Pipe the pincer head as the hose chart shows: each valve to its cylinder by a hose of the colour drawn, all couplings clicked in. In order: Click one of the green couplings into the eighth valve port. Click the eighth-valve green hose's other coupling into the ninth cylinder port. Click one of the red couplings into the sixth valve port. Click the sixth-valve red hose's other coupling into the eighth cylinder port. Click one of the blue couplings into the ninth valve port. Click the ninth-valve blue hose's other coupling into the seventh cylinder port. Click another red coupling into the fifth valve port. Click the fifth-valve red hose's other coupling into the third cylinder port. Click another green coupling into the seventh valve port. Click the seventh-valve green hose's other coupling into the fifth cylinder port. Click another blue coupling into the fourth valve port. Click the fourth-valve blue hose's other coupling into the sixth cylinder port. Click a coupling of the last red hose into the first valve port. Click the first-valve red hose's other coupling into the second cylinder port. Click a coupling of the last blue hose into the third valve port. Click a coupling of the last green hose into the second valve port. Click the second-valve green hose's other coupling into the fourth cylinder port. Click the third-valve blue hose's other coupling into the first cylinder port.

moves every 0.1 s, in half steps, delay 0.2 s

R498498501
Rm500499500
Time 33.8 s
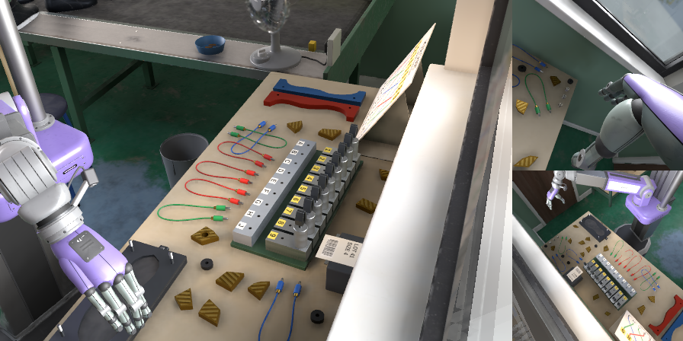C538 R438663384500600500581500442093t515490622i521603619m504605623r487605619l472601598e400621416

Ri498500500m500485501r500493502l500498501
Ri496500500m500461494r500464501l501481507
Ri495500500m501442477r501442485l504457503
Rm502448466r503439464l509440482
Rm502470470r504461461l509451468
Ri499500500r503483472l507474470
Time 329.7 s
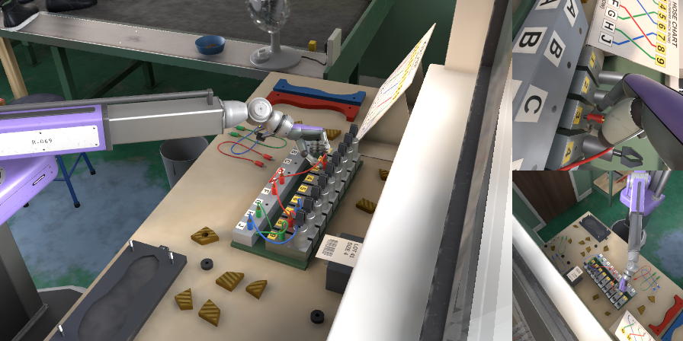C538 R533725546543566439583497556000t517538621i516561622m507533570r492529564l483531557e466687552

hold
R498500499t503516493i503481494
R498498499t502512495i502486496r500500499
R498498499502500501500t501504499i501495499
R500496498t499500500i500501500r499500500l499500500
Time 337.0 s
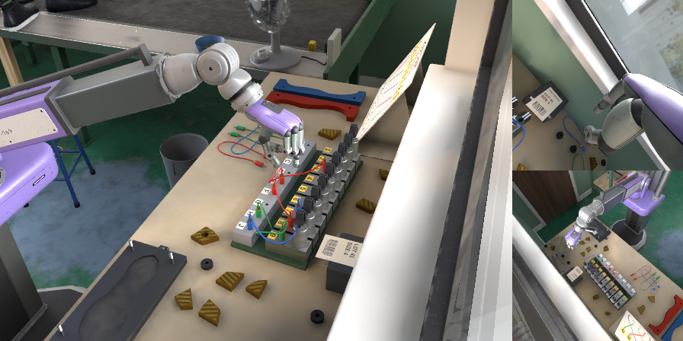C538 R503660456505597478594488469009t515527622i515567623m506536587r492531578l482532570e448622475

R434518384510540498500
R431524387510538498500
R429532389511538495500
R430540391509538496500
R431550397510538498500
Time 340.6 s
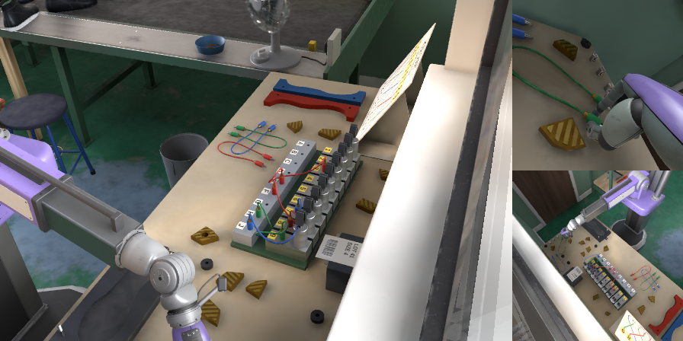C538 R466739393506600495533493406000t515535620i516559622m506534582r492530574l483531566e429688433

R503482495509500504500t501515496m500499496r500499496l501499496
R503458497512500506500m500499496r500499496l500499496
R506434499t503517494i502488496m500499496r500499496
R504440501m500499496r500499496l500500498
R502464501502500500500m501499496r500499496l500501498
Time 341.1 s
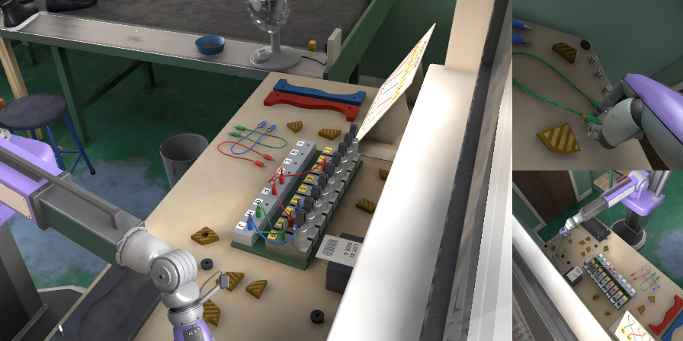C538 R467732392503600501533499405000t514534622i517557621m506532576r492529569l483530559e431680431

hold
Rt503518493m500500497r500500497
hold
R500490500
R506454501
R515414501
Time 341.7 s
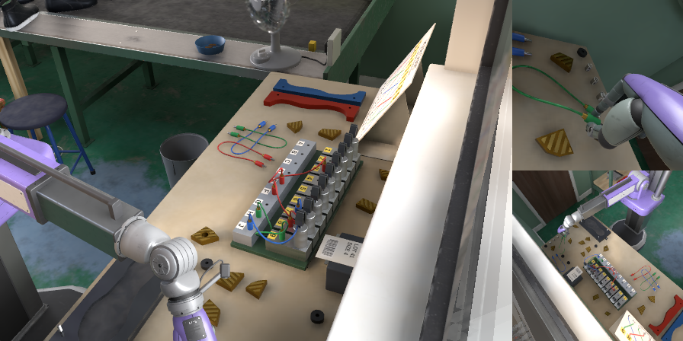C538 R467728392503600501533500405000t515534622i517557621m507532571r492528565l483531557e432676430

R519390502
R523382501
R523378501
R521376501
R519378502
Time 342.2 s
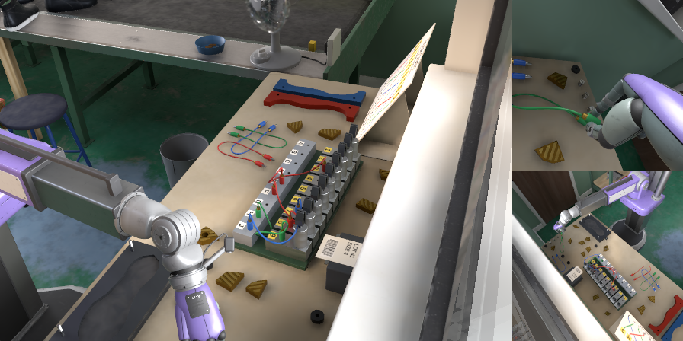C538 R472705393503600501533500405000t515534622i517557621m507532571r492528565l483531557e437654430

R517378502t504518493i502489497m500501499r500501498
R513376503
R509378504500498500500
R506376507500496500500
R504376509500494500500
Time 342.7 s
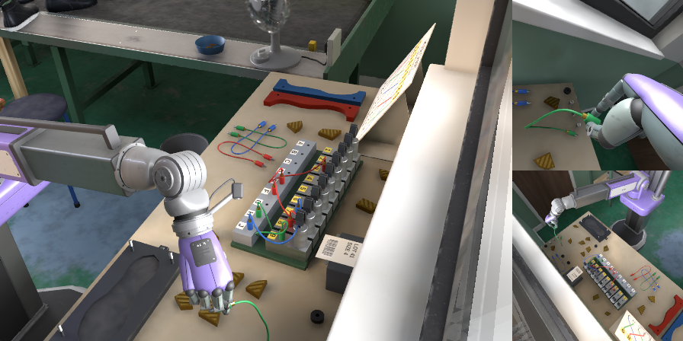C538 R477674393503600501533500405000t515534622i517557621m507533570r492529564l483531557e442628430

R503378512500494500500
R499384515500494500500
R497398515500494500500
R497414513500494500500
R497446507t504519492i501490497
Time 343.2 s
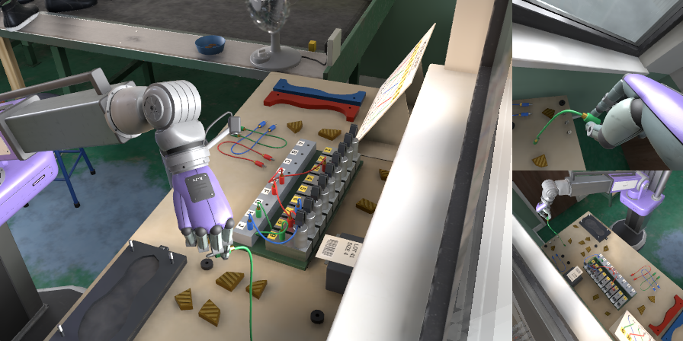C538 R478644396503600501537500407000t515534622i517557621m507533570r492529564l483531557e442602432

hold
hold
hold
hold
hold
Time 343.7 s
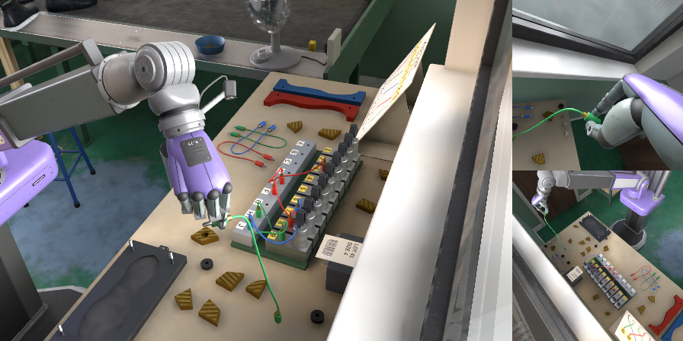C538 R478636397503600501539500408000t516535621i516558621m507533570r492529564l483531557e442596432

hold
hold
hold
hold
hold
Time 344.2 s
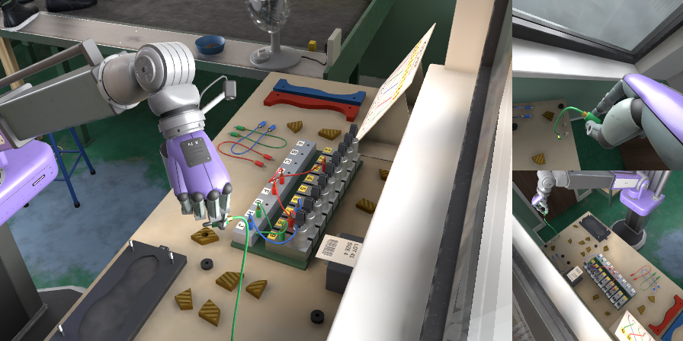C538 R478636397503600501539500408000t517535621i516558621m507533570r492529564l483531557e442596432

hold
hold
hold
hold
hold
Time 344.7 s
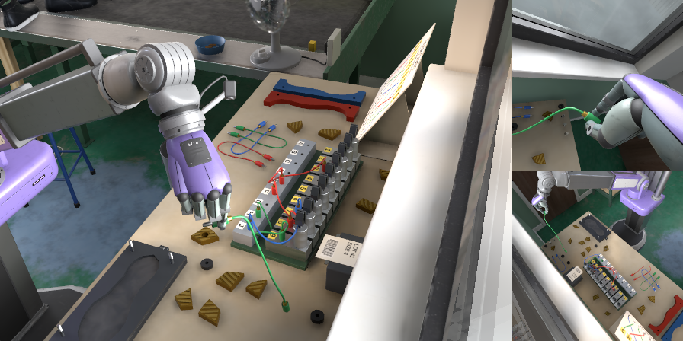C538 R478636397503600501539500408000t516535621i516558621m507533570r492529564l483531557e442596432

hold
hold
hold
Rt502518492
hold
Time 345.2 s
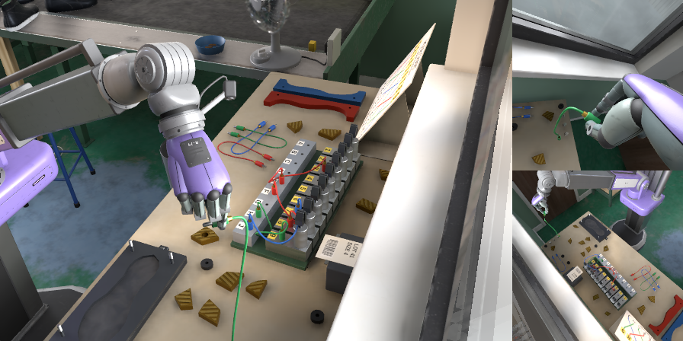C538 R478636397503600501539500408000t517535621i516558621m507533570r492529564l483531557e442596432

hold
hold
hold
hold
hold
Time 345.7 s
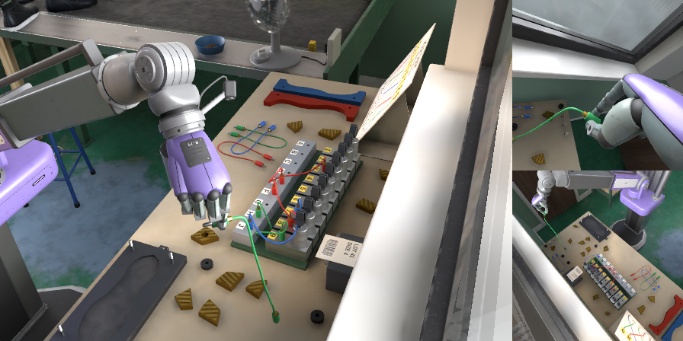C538 R478636397503600501539500408000t516536621i516559622m507533570r492529564l483531557e442596432

hold
hold
hold
hold
hold
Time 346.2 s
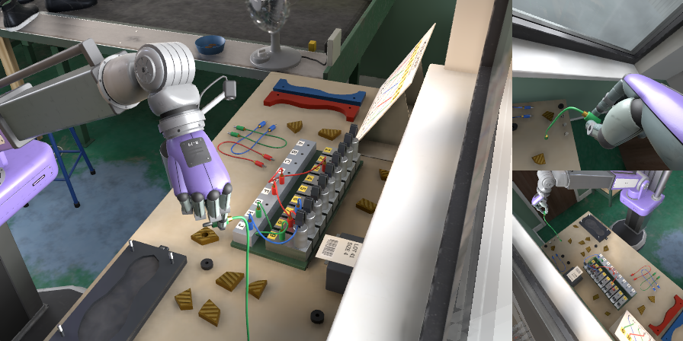C538 R478636397503600501539500408000t516536621i516559622m507533570r492529564l483531557e442596432

hold
hold
hold
R484484528500490498500
R471472560500478498500t501517492i502488496
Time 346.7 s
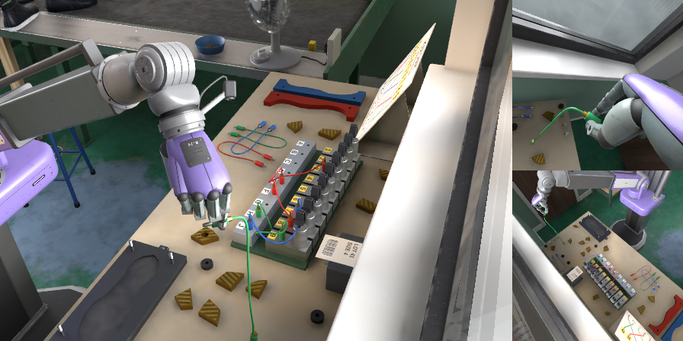C538 R478636397503600501539500408000t516536621i516559622m507533570r492529564l483531557e442596432

R457470590500468500500
R452478604500462502500
R450486612500456500500t502515494i503484496
R451492618500454500500
R453498618502454501500
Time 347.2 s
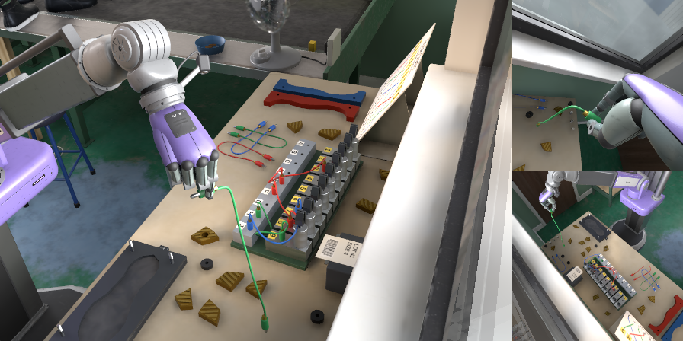C538 R469630419503600501562499422000t516538620i516561622m507533570r492529564l483531557e427593447

R456502621502454501500
R458504621500452502500
R463504624500450502500
R469504622500452502500i501487496
R473506623500452502500
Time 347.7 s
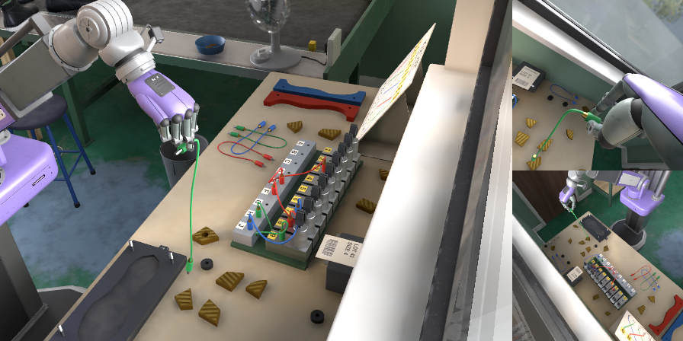C538 R458631449501600501588499453000t515536621i518559622m507533570r492529564l483531557e412595466

R478506624500450502500
R484504625500448500500
R494506625500448500500
R502506625500446500500
R513506626498444500500
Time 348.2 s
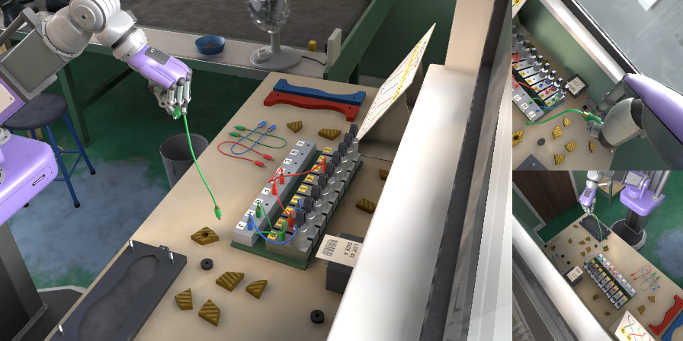C538 R454632477501600499599499489000t515536621i517559622m507533570r492529564l483531557e406598483

R522506622498446500500
R534508621498446500500
R542510618500444500500
R548514618500442498500
R551520611497444497500
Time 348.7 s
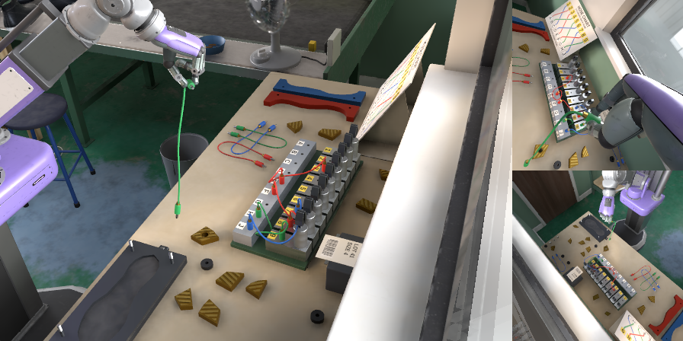C538 R459635508501600496593501535000t515536621i517559622m507533570r493529564l483531557e415599499

R553536605497444495500t504516493
R548554593497448495500
R533582570499454494500
R513606546499462496500
R491618525501472498500
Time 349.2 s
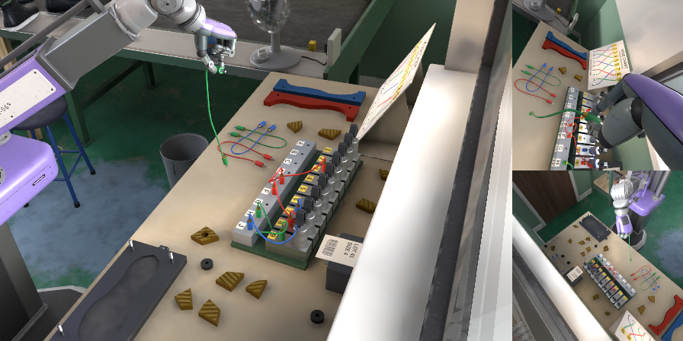C538 R471644534506600494567501574000t516536621i517559622m507533570r493529564l483531557e431608513

R475620516502478500500
R463620511502480501500
R458618506503482503500
R461618501503482503500
R467618497503484503500
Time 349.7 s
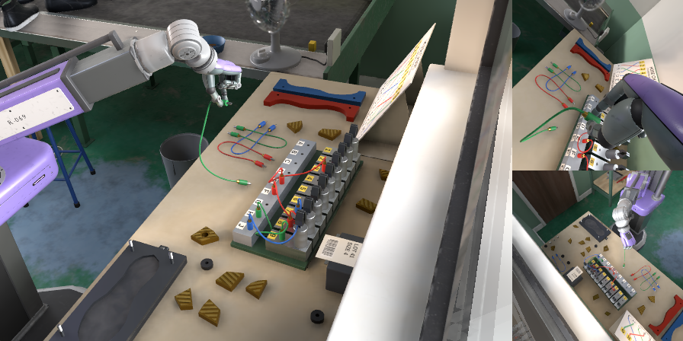C538 R466677540507600496547500588000t516536621i517559622m507533570r492529564l483531557e429634514

R478620493501486504500
R489620486501488504500
R503618477501490504500
R516614472500492502500
R525604467
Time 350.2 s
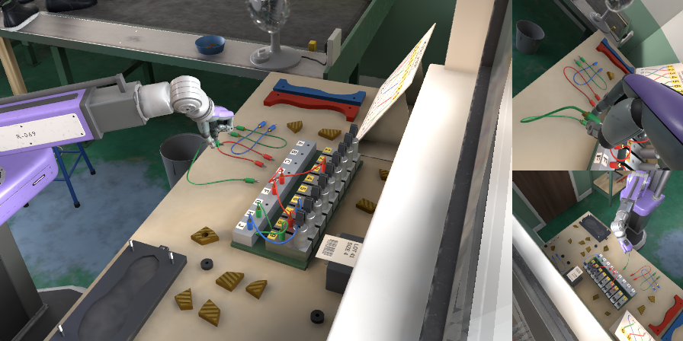C538 R462708538504600498537500593000t516536621i517559622m507533570r493529564l483531557e428660510

R530592468500498500500
R527578473
R524568478
R515554484500500500500
R508540490
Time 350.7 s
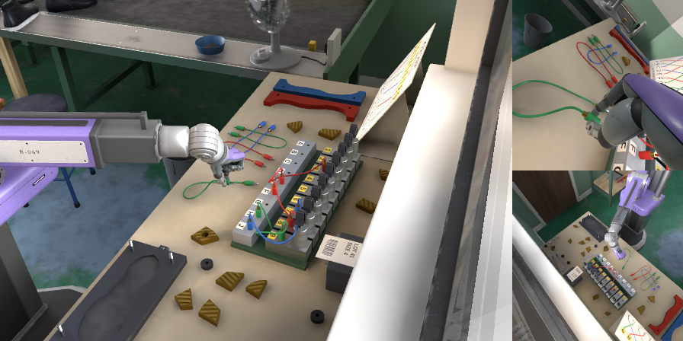C538 R469730531503600499534500594000t516536621i517559622m507533570r493529564l483531557e436679505

R503528495
R501518498
hold
hold
hold
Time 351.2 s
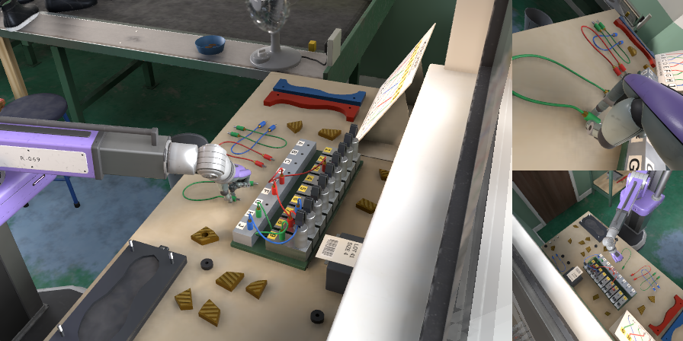C538 R471738530503600499534500594000t516536621i517559622m507533570r493529564l483531557e438685503

Rt501509497i500493498
Rt501500500i500501500r500500499
R498496499t500499500r500500499
Rr499500500
R498494499t500499500i500501500r499500500
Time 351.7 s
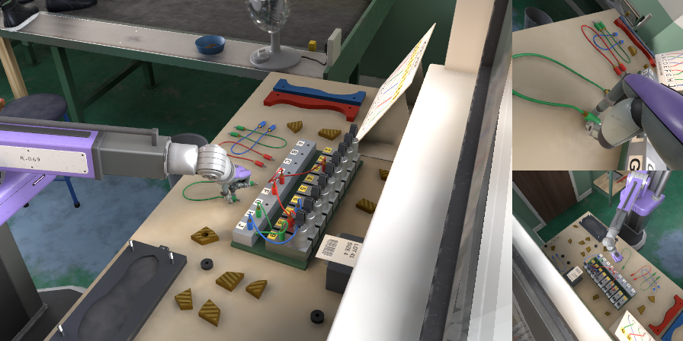C538 R471738530503600499534500594000t516535621i517561622m507533570r493529564l483531557e438685504

R498492500r500500499
R494478501500504498500t500495500i499505501m500500501r500500501l500500501
R492466502498510499500t500494500i499506501m500501508r500500503l500500502
R492468502497524503500m500502509r499502510l500500509
R494480501496536507500t499498500i499502500m500501506l500500506
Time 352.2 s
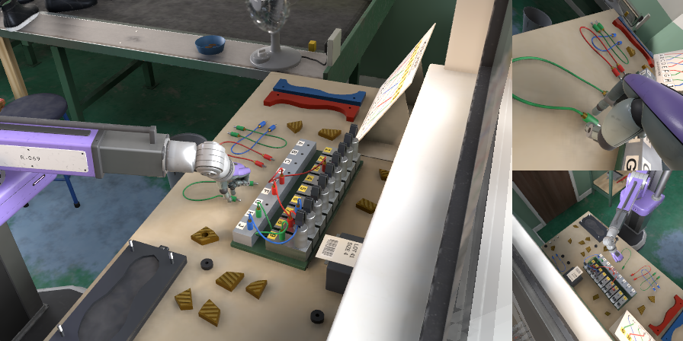C538 R470734530504600498537500593004t516531621i516565623m507533572r492529566l483531557e436681504

R494486501494544512500t499499501m500502509r499501506l500501509
R494486501495550513500r500501503
R494486501496554511500m500501503r500501503l500501502
R494488501498556511500m499501503r500501503l500501502
R492488500500556508500l500501502
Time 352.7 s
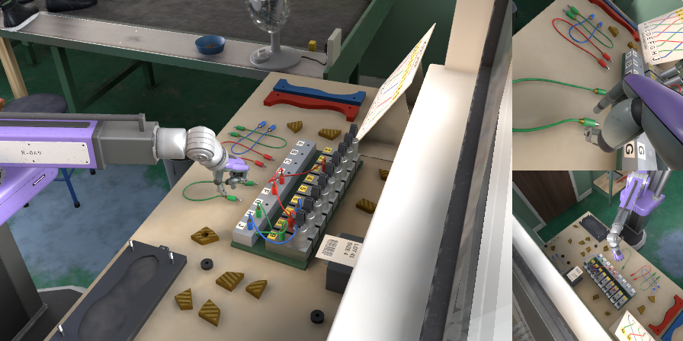C538 R469731530493600495569509572008t515528622i515567623m507535584r492531576l482532567e431677510

R492488500502556508500l500501504
R492488500503558505500
R492490500505558505500
R490492500505558503500l500500501
R489492498505558503500
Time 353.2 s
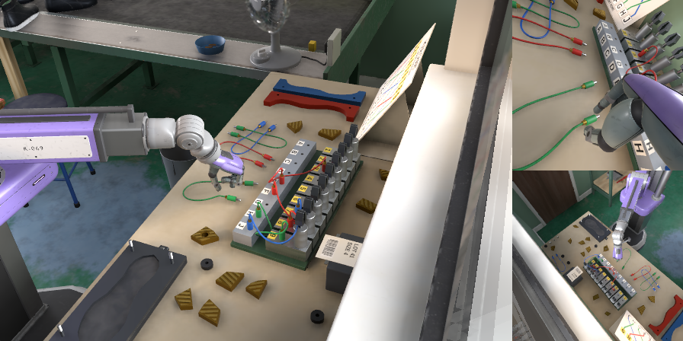C538 R467728531485599503594513530009t515528622i515567623m506536586r491532579l482532570e424674516

R489492498506556501500
R489492498508556500500
R487494499508558500500
R487494499508558498500
R488494501507556496500
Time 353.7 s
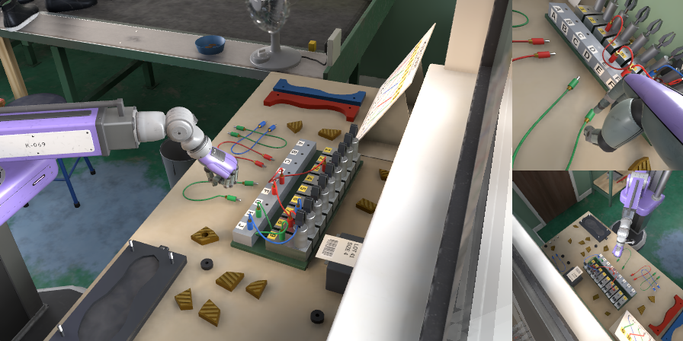C538 R464727531488598516597515482009t515528622i515567623m506536586r491532579l482532571e417673521

R488494501509556494500
R488496501509556494500
R487496499508556492500
R488496501506556490500
R486498501506556488500
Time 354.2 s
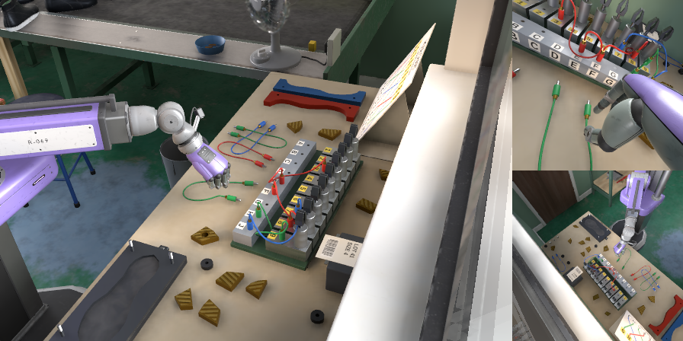C538 R462726532504597526578513439009t515528622i515567623m506536586r491532579l482532571e412673528

R486498503505556487500
R488498503505556485500
R489500505502556483500
R488502503502554481500
R488502503501554477500
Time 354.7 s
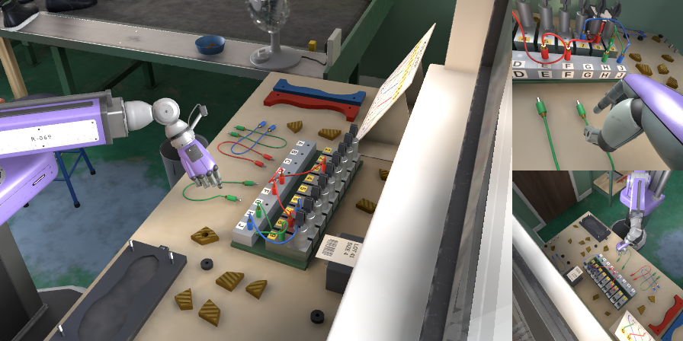C538 R460726533530593521537508408009t515528622i515567623m506536586r491532579l482532571e407676538

R489502505498552476500
R491504506497550476500
R493506506496546474500
R493506504494542475500
R495506503494538475500
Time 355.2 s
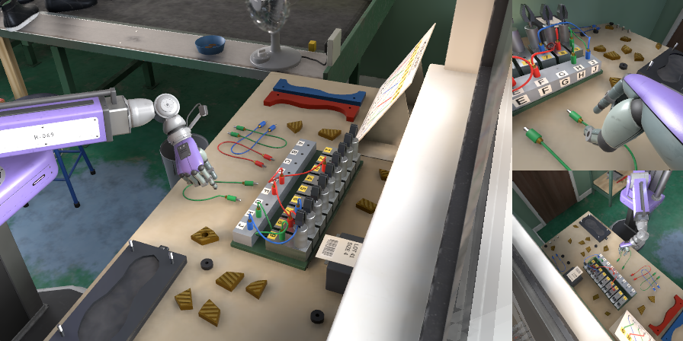C538 R459727533555584501497503400009t515528622i515567623m506536586r491532579l482532571e406682549

R497506503493532477500
R497506505493528479500
R499510502494522483500
R500512500495518487500
R501508498
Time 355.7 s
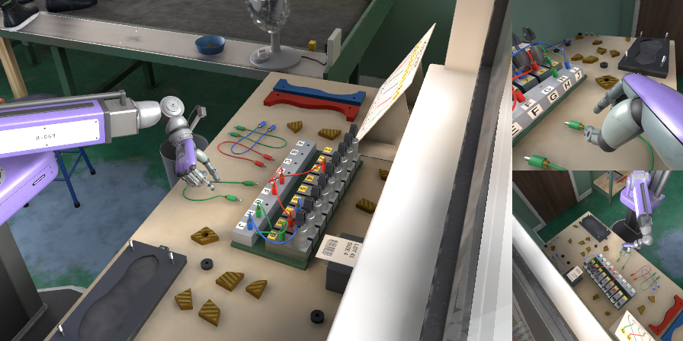C538 R458728534567572481472501404009t515528622i515567623m506536586r491532579l482532571e408689558

R500504500498504499500
hold
hold
R500498498
hold
